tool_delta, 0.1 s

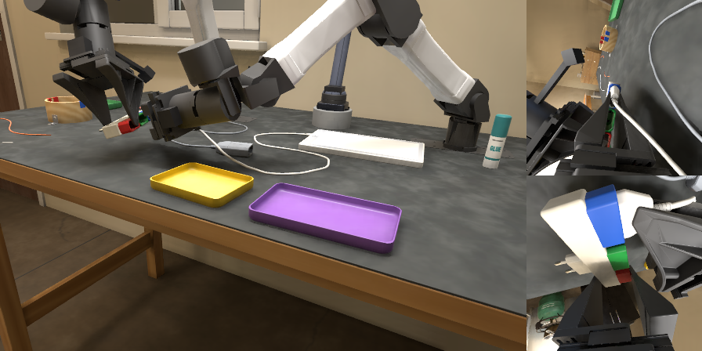R -238 143 607, 23 87 -44, 95 -30 -10, 46. L -191 136 680, -85 26 46, 29 96 -1, 12. Camera 206, 1 36 93, 100 -4 0

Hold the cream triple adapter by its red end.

R501502501500500499490 L500501505500500499490
